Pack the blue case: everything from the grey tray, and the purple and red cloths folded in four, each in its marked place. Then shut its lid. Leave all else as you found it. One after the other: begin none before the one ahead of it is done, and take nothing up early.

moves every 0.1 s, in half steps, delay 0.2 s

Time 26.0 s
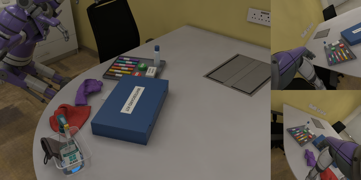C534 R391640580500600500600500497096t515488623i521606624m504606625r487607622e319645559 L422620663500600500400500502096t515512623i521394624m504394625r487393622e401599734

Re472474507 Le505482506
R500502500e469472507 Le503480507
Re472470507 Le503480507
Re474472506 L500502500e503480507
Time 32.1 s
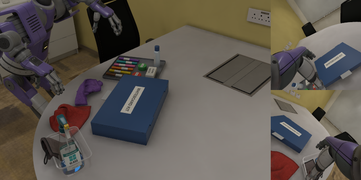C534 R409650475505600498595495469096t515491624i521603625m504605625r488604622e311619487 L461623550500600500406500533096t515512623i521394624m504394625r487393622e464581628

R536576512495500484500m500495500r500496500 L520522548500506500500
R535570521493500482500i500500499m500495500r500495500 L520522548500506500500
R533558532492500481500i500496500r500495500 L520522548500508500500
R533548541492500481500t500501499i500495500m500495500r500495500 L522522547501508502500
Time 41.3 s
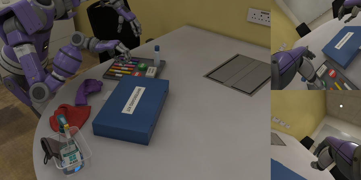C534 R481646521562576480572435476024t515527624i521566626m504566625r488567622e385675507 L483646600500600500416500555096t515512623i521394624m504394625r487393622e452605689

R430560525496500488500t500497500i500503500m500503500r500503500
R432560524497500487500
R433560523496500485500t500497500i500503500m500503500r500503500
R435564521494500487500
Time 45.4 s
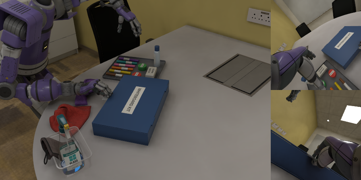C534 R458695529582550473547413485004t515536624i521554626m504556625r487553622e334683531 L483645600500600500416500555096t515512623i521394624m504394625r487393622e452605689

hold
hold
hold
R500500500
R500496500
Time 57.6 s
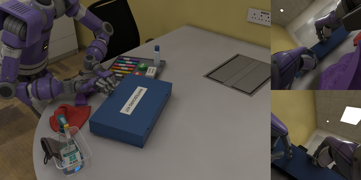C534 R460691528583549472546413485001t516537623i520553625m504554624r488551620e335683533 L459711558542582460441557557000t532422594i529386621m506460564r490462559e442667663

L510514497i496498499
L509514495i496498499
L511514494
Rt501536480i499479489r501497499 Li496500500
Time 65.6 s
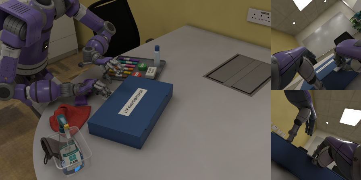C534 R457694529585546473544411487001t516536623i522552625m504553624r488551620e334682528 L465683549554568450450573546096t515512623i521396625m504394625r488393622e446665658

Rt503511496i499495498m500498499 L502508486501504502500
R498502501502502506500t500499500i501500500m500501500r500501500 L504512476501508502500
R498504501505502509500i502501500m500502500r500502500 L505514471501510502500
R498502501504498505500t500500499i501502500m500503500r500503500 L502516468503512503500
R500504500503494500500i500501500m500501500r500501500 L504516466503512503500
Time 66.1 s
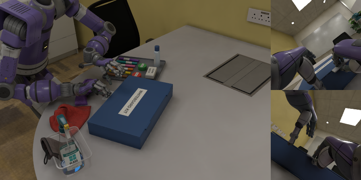C534 R457695529584547473545412487003t515534624i521552625m504553624r488551620e333682529 L465685546552568449451573548096t515512623i521396625m504394625r488393622e446665656

R506504495500490497500t501498499i501503499m500504500r500504500 L507516467503512500500
R508504494499488496500t500496501i500508500m500505501r500507501 L508516468503510500500e512494477
R509502492498486494500t500493501i500513500m500509501r500510501 L512518470501506502500e511494476
R508502494498486494500t500496501m500507501r500509501 L519518472
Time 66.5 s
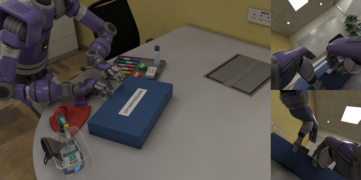C534 R457695529584548476546412487007t515533623i522555625m504556624r488554620e333681527 L466688539547570446454571553096t515512623i521396625m504394625r488393622e448665652

R508500494499488496500i499504500r500506500 L517514479500502500500
R505502496499490498500 L513510487
R503500497499496498500m500501500 L508504494
Rr500501500
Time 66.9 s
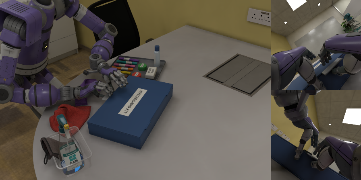C534 R459695528588545484544411492023t515528624i521567625m504565625r488564621e336679517 L469692533545571445455571555096t515512623i521396625m504394625r488393622e449664648

hold
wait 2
Rt500503500i500498500m500497500r500498500
Rt500504500i500496500m500496500r500496500
Rm500496500
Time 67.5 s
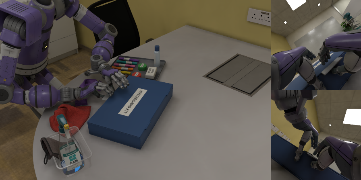C534 R460695528589544485543410493023t515528624i521566625m504565625r488566621e337679515 L470692533545570445456571555096t515512623i521396625m504394625r488393622e449664647

Rt499504500i500496500m500495500r500496500
Ri500496500m500496500r500496500
R500500500t499504500i500496500m500495500r500496500
Rt500505500i500496500m500495500r500496500
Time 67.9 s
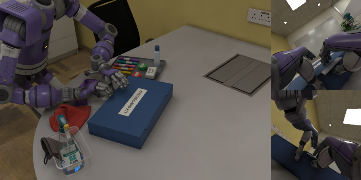C534 R459695528589544485544410493014t515531624i521561625m504560625r488561621e337679515 L470692533545570445456571555096t515512623i521396625m504394625r488393622e449664647

Rt500505500i500496500m500495500r500496500
Rt500507499i500496500m500501500r500496500
Rt500508499i500495500m500501499r500496500
Rt500508499i500501500r500496500
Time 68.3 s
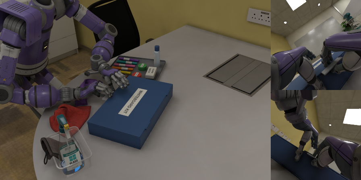C534 R459695528589544485543410493008t515533625i521557625m504556626r488556621e337679516 L470692533545570445456571555096t515512623i521396625m504394625r488393622e449664647

Rt500511497i500495498m500496499r500496500
Rt502526489i499486494m501492497r500497499
Rt504538480i498478490m501488495r501494497
Rt505540478i498477489m501488494r501493497
Rt504537480r501493497
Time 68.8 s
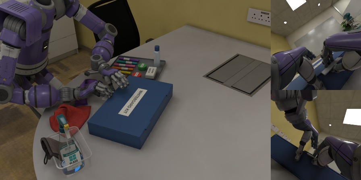C534 R459695528589544485543410493003t516537625i521555625m504556625r488554622e336678516 L470692533545570445456571555096t515512623i521396625m504394625r488393622e449664647

Rm500487493
Ri497478488
hold
hold
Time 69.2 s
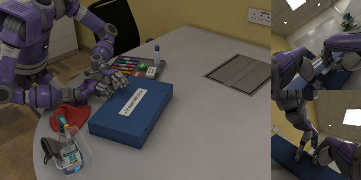C534 R459695528589543485543410494002t516539624i522554625m504556625r488553622e337678515 L470692533545570445456571555096t515512623i521396625m504394625r488393622e449664647

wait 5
L507500497
L513502494
R502500499t503536481r501492496 L514504492
R500500500 L511508494
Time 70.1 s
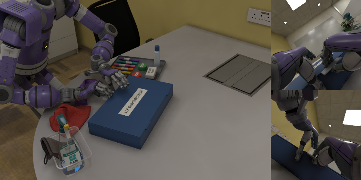C534 R459695528589543485542410494001t516538624i522554625m503556625r488553622e337678515 L471692532545570445456571555096t515512623i521396625m504394625r488393622e450664647

L511508494t499498501
R497500500 L509510495t499496501
Lt498494502
L506504498t497492502
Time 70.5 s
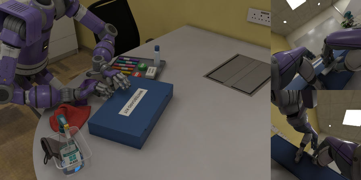C534 R459695528589543485542410494001t516538624i522554625m503556625r488553622e337678515 L473693531544571445455571555096t517517621i521396625m504394625r488393622e450664646

Lt497491503
L504502499499500498500t496490503
Lt496489503
Rt502535481i498478489m502487493 L506502498t496489503
L509502495496498495500t496489503
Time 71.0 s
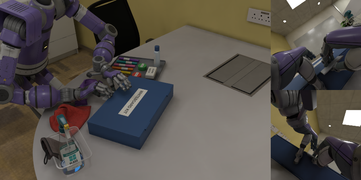C534 R459695528589542485542409494001t516538624i522554625m503555625r488553622e337678515 L473694531544571445455570555096t517516622i521396625m504394625r488393622e450664645

L511502494495498494500t495488503
L511502494491498492500t495487503
L508504494488498489500t495486503
L509506492487496487500t495484504
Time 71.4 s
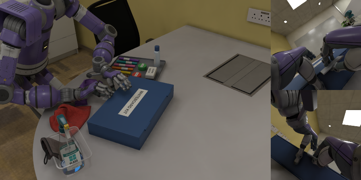C534 R460695528589542485542409494001t516539624i520554625m506555625r488553621e337679515 L473694530545570444455571554096t516517621i521396625m504394625r488393622e449665645

R494500505 L512506493487496487500t496485504
L514506492488496489500
L514506492491498489500t497485504
L512504493492498491500t497485504
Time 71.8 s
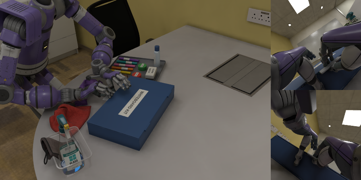C534 R460695527589542484542409494001t515539624i520554625m506555625r488553621e338679515 L473694530549564441458577548096t514518621i521396625m504394625r488393622e446668644

L513504494
L515504493
Rt506537479i500479489m499489494r501495498
hold
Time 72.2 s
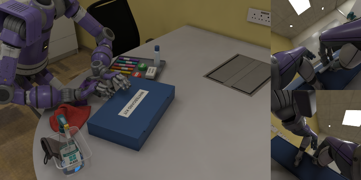C534 R460695527589542484542409494001t515539624i519554625m506555625r488553621e338679515 L473694529550563441458578547096t514518621i521396625m504394625r488393622e445669644

L515502496t497486503
hold
Lt497487503
L515500493t497489502
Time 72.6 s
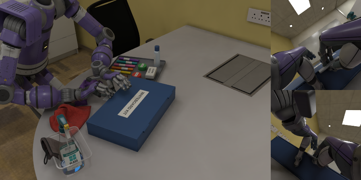C534 R460695527589542484542409494001t515539624i520554625m505555625r488553621e338679515 L473694529550563441458578547096t514517621i521396625m504394625r488393622e445669644

Lt497490502
Lt497491502
hold
hold
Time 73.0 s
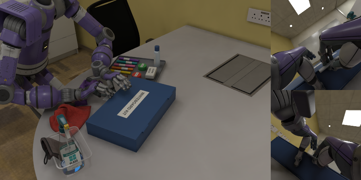C534 R460695527589542484542409494001t515539624i520554625m505555625r488553621e338679515 L474695529550563441458578547096t515516621i521396625m504394625r488393622e445669644

L515500493
hold
hold
R489492509 L515500493
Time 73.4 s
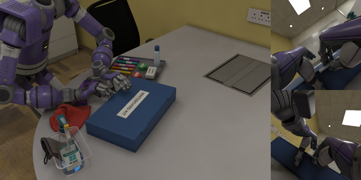C534 R460695527589542484542409494001t515539624i520554625m505555625r488553621e338679515 L474695529550563441458578547096t515516621i521396625m504394625r488393622e445669644

R489484509
R489480509
R489480509 L516498495
R489496509504496505500
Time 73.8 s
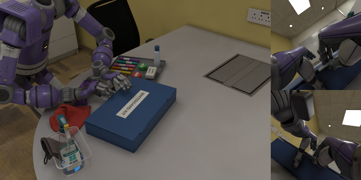C534 R460693527590541484541409494000t516540623i520554625m505555624r488553621e338679515 L474695529550563441458578547096t515516621i521396625m504394625r488393622e445669643

hold
L515500493t496491501
hold
hold
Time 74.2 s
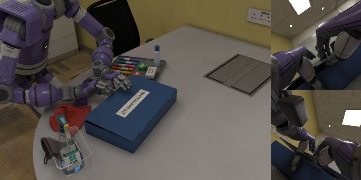C534 R461691527589542485542409494000t516540624i520554625m505555624r488553621e337679515 L475694529550563441458578547096t515516621i521396625m504394625r488393622e445669643

L513498494t493490502
L515496493t494490502
hold
L515498496
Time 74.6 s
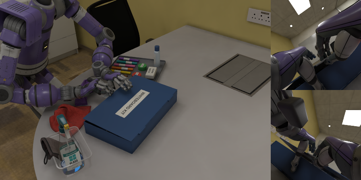C534 R461691527589542485542409494000t516540624i520554625m505555624r488553621e337679515 L475695529550563441458578547096t515517621i521396625m504394625r488393622e445669643

Lt495488503
L515498496
L516498495
hold
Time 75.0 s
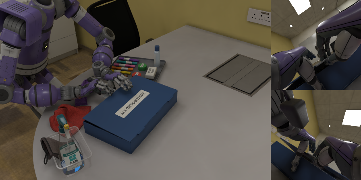C534 R461691527589542485542409494000t516540624i520555625m505555624r488552621e337679515 L475694528550563441458578547096t515517621i521396625m504394625r488393622e445669643

hold
hold
L496500508t495488502
L481498521
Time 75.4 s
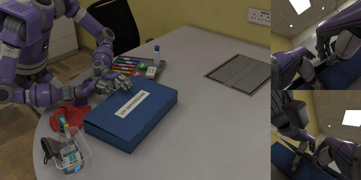C534 R461691527589542485542409494000t516540624i520555625m505555624r488552621e337679515 L475694528550563441458578547096t515518621i521396625m504394625r488393622e445669643

L476488537t496491501
L479476550t497497500e502492550
L491468559t502502501e508480558
L501462556t504504501e509476557
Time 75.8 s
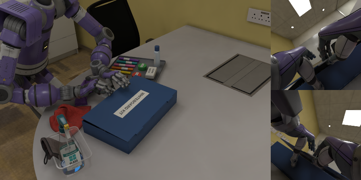C534 R460691527589542485542409494000t516540624i520554625m505555624r488552621e336678515 L472693534552561440460579546096t511507623i521396625m504394625r488393622e444670647

L503474536
Lt503503500
hold
hold
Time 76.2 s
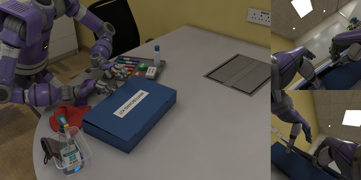C534 R460691527589542485542409494000t516540624i520554625m505555624r488552621e336678515 L471687543552560440460580545096t514511623i521396625m504394625r488393622e445666657

Rt504533482i499480491m500491496r500497499 L494492515505502503500
Rt503529485i499483492m500492497 L488484530511504507500
Rt502526487i499485493m500493497r500498499 L483474547516508510500
Rt502524489i500486494m500494498 L478468559518510513500e525440560
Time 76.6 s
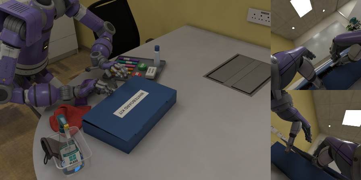C534 R460692527589542485542409494000t516540624i521554625m504555624r488552621e336678515 L471686545551562441459578547096t515512623i521396625m504394625r488393622e445665659

Rt503522490i503487495 L475464568521512517500
Rt502521491i502488495r500499500 L476466566524510517500r500501500
R498500501504500502500 L478466566524512517500
R500498500508500501500t501520492m501495498 L481466569525512516500t500498501i500499500r500502500
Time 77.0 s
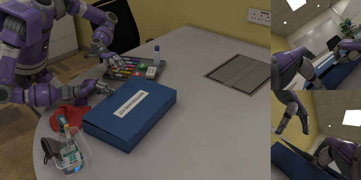C534 R460692528589543485542410494000t516539624i519555625m504555625r488553621e336678515 L466680557540575447456566560096t515512623i521396625m504394625r488393622e449654671

R500492500t501520492i499489496 L492470570525514516500m500502500
R500486500505502503500t500514495i499494498m500497499 L505476570527516514500t500496501i500502501m500503500r500503500
R503476500507506505500i499493498 L521482568527516514500m500501500r500503500
R504466499507510505500i500494498e489518563 L533486566528518513500t500491502i500507502m500503500r500506500e485406545
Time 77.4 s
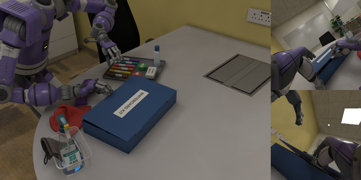C534 R460690527589543486542410490001t516539624i521554625m505554625r487553621e336678516 L462674572526587458456549575096t515510624i521396625m504395625r488395622e451637684

R507456497508512507500e493524585 L538488564527518512500t500496500i500503500m500505500r500504500e485412535
R509448495508516507500t502516494i500493497e504524582 L540488563527518512500t500495500r500505500
R512438493508518507500t502518493e520516538 L540490563527518512500m500505500r500504500
R515436490505518509500t502520492i499492496m500496498r501497499e537510488 L539488561527518512500t499496500i500499498m500505500r500505500
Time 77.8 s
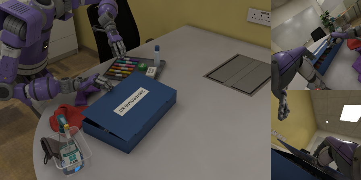C534 R461683527586547482544412482001t515538624i521553625m504554625r487553622e334682527 L468671587514595474463530588087t515503625i521404627m504399625r488401622e447619693

R520438489504518512500e552508466 L539488561527518512500i500503498m500505500r500504500
R521440488506518513500t502517493i499493497 L536490558526518510500t500496500m500505500r500504500
R524440486503518513500t502519492i500492497 L528492547520516509500t500498500i500496499m500501500
R524446486502516512500r500496498 L519494533516510507500t500492500i500499500m500503500
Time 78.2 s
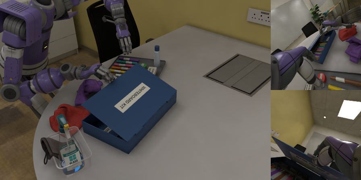C534 R464670525580554473547416473000t515539624i520553624m504554625r488554622e341685529 L476669600505599491473510596079t515500625i521407626m504405625r488406622e445608696

R515464490501510507500 L511498520509506505500t500499500i500503500
Lt500495500
Lt500503500i500501500
Lt500502500i500501500
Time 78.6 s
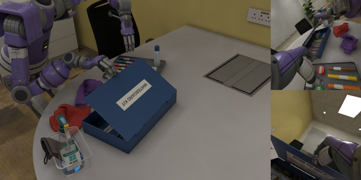C534 R468661522573559467550420467000t515540624i521554625m504554625r487554622e355687527 L480668607500600500480500598072t515495625i521408626m504409625r488408622e445606696

R500498500500502500500
R506488498501504504500 Li500501500
R514474492501508507500
R523460484500512513500
R532452479502514519500e606494495
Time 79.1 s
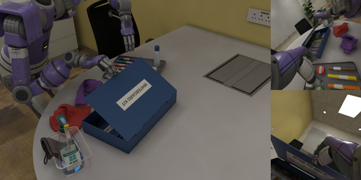C534 R468660522573560466550420467000t515540624i521554625m504554625r487554622e357687527 L480668607500600500479500598073t515497625i521409625m504409625r488408622e445606696

R541446475503512523500
R546446471506510523500t503518493m501495498r501495498e628466474
R551448464510506522500e621450459
R554450462512502521500e608444462
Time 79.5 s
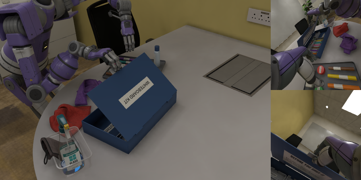C534 R474651518562568462557427462000t515540623i521554625m504554625r487554622e376686526 L480668607500600500479500598073t515497625i521409625m504409625r488408622e445607696

R556456461511502517500
R556464461507502512500
R556468461506500508500e556450473
R559472458506500508500e548448467
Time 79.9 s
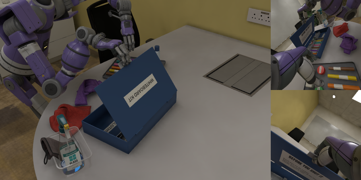C534 R485641511550579466566439455000t516540624i521554625m504554625r487554622e399675520 L480668607500600500479500598073t515497625i521409625m504409625r488408622e445606696

R559478458506502508500t503517493m500495497r501493497e541448467
R556486461505502506500e534456478
R549492466504500505500
R545494467502500506500
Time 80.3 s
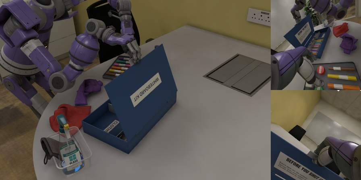C534 R496634503545584470569446453000t516540623i521554625m504555625r487555622e411664514 L479668607500600500479500598073t515497625i521409625m504409625r488408622e445606696

R539498472502502506500
R532502477503502503500
R526504482501502502500
R519504485501502502500t502515494i499490496m501493496r502491496
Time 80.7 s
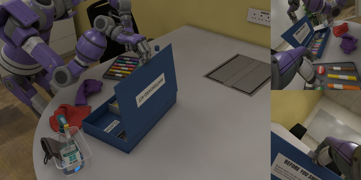C534 R505632497541587472572451452000t516541623i521555625m504555625r487555623e417656512 L480668607500600500479500598073t515497625i521409625m504409625r488408622e445606696

R511506491
hold
hold
R504508502500498500500
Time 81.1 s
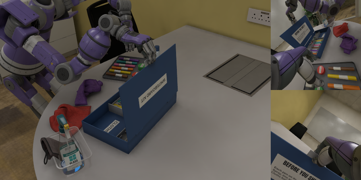C534 R509631494539588473573453451000t516541623i521555625m504555625r488555623e419653512 L480668607500600500479500598073t515497625i521409625m504409625r488408622e445606696

R506508508500496500500
R511508514499494498500
R515506522499490498500
R518506529500488500500
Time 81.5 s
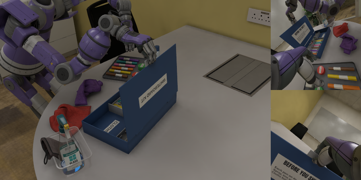C534 R509631494540588474574453452000t515541623i521555625m505555625r488555623e419653512 L479668607500600500479500598073t515497625i521409625m504409625r488408622e445606696

R518506532500488500500
R515506532500488500500t504515494m500494497
R513502528499488498500
R513502528499488498500e500498497
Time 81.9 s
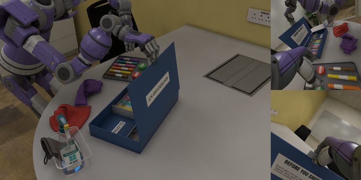C534 R512631499541588478578453458000t515540623i521554625m505555625r488555623e420653513 L480668607500600500479500598073t515497625i521409625m504409625r488408622e445606696

R513498528499488498500e500494490
R511498530500488500500e498492488
R512500531500486500500e498494491
R511500530500488500500e500496497
